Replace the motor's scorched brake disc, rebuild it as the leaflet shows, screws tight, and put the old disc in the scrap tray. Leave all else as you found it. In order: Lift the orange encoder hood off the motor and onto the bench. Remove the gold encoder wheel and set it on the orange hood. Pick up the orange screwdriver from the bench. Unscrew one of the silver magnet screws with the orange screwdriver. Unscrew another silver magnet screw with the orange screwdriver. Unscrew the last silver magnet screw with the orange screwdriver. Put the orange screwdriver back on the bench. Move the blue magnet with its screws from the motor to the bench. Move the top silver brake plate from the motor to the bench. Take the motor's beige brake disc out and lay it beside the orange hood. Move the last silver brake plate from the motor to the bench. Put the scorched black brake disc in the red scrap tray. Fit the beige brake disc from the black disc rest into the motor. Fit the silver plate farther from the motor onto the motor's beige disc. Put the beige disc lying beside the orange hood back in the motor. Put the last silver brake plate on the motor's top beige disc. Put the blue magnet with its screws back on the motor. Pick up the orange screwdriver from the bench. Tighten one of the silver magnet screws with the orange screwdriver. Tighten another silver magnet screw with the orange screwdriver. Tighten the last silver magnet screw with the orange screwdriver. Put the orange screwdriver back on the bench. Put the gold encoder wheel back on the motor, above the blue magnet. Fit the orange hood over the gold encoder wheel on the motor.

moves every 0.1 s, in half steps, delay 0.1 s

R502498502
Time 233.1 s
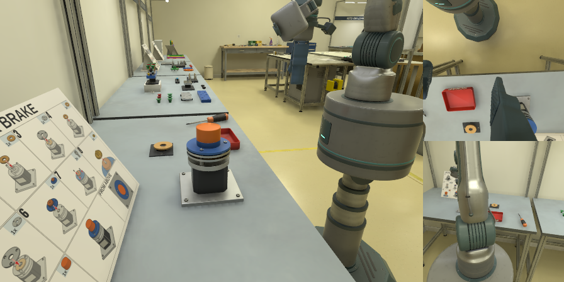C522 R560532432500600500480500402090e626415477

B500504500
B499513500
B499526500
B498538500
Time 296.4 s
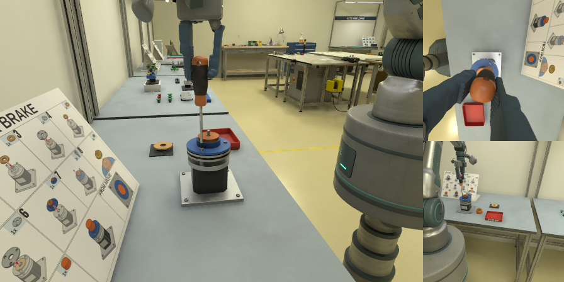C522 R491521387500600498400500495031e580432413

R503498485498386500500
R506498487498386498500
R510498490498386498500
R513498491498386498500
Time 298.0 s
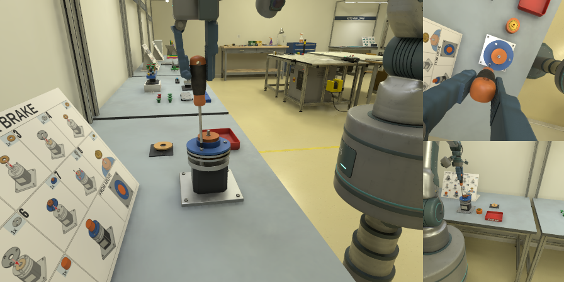C522 R497521386500600502593499537031e584429413

R496500513500386502500
R496500511500386502500
R494500509500388502500
R491500508500396502500
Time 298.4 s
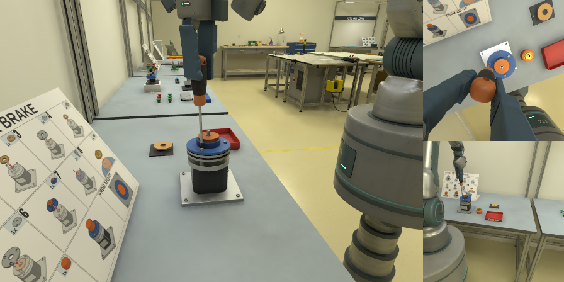C522 R496521388498600501532499595031e585428414

R495500505500434502500
hold
R502500502500498502500
hold
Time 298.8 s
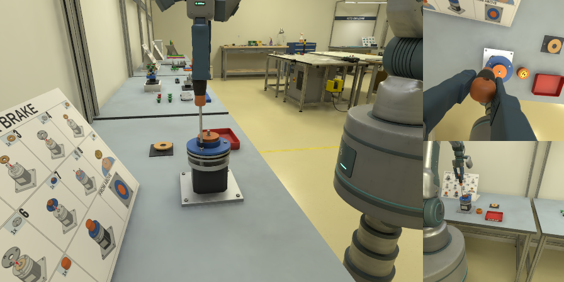C522 R495521389498600501502499600031e584429414

hold
R502496502
R504494501498508502500
R508492498500550502500
R511492494500594502500
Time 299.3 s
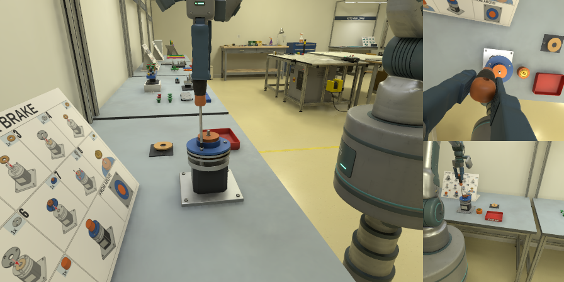C522 R496521389498600501518499598031e585428414

R512494489500612502500
R512498489500616500500
R508498488498616500500
R504498489498616500500
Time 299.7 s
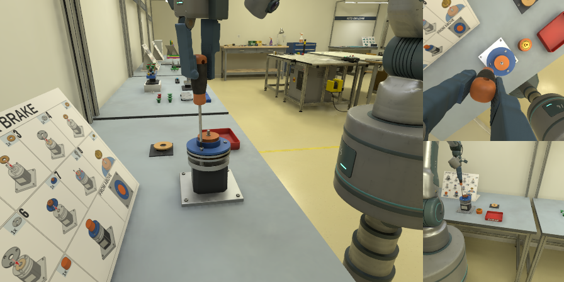C522 R498521386499600503587499549031e585428412

R500496488498616500500
R498496488500610500500
R498496492500582500500
R501498496498550502500
